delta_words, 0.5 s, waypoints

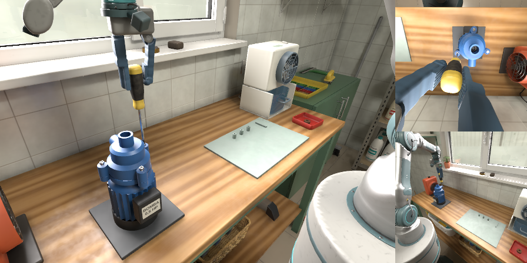R -145 173 505, 0 100 1, -89 1 -45, 28. Base. Camera 539, 2 50 86, 100 -3 0

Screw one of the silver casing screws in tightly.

R left 1 down 1 away 3 cw 9 close 28 B500500500
